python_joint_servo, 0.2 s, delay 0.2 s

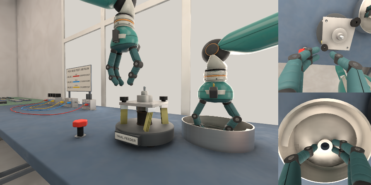R joints 117 59 -91 85 102 -79 -16, 577 -175 22, 0 0 -100, 41 91 0, 36, tips 0 -27 144, 12 27 146, -12 26 146. L joints 137 52 -94 81 -64 89 -61, 549 91 173, 0 0 -100, -45 -89 0, 25, tips 0 22 145, 12 -21 146, -12 -21 146. Torso joints 397. Base. Camera 187 9 144, 99 10 -2, 10 -99 0
right.servo_j([2.041, 1.023, -1.590, 1.484, 1.786, -1.375, -0.273])
right.gripper.move(0.036)
right.move_thumb(0.000, -0.027, 0.144)
right.move_index(0.012, 0.027, 0.146)
right.move_middle(-0.012, 0.026, 0.146)
left.servo_j([2.395, 0.900, -1.638, 1.414, -1.108, 1.557, -1.065])
left.gripper.move(0.025)
left.move_thumb(0.000, 0.022, 0.145)
left.move_index(0.012, -0.021, 0.146)
left.move_middle(-0.012, -0.021, 0.146)
torso.move(0.397)
base.move(0.000, 0.000, 0.000)

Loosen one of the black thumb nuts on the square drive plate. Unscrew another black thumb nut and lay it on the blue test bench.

right.servo_j([2.042, 1.024, -1.589, 1.486, 1.787, -1.378, -0.273])
right.gripper.move(0.047)
right.move_thumb(0.000, -0.033, 0.144)
right.move_index(0.012, 0.031, 0.146)
right.move_middle(-0.012, 0.032, 0.146)
left.gripper.move(0.026)
